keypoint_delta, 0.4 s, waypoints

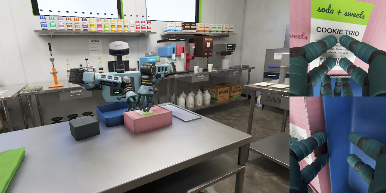R -68 331 992, 32 71 -63, -32 70 63, 28, tips 19 -22 131, 19 22 131, -19 22 131, -19 -22 131. L -15 294 917, -14 98 -10, -80 -18 -58, 2, tips 19 10 131, 19 -9 131, -19 -10 131, -19 10 131. Base. Camera 390, -1 24 97, 100 5 0

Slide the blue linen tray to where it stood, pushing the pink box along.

R508500484501496497499503502t500500500i500500501m500500500r500500500 L500501499496500498504502504t500500500i500495502m500500500r500501501 B500500500
